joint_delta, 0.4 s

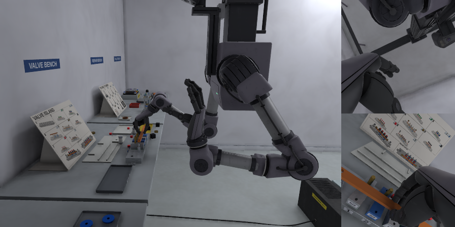R joints 0 8 126 6 -89 5, 443 -297 105, 0 0 -100, 100 0 0, 11, tips 14 34 124, 22 59 125, 5 60 125, -12 43 56, -28 39 51. L joints -40 11 137 7 69 5, 244 278 414, 76 -18 62, 61 -13 -78, 96, tips 15 12 123, 26 -105 124, 5 -106 125, -16 -106 122, -40 -102 103. Torso joints 510. Base. Camera 245 1030 545, 2 -97 -24, -100 -3 1

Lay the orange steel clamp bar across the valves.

R495502497501510508489t503520493i499489496m500492496r500500500l500500500 L500498500499500501500t500500500i500500500m500500500 B500500500
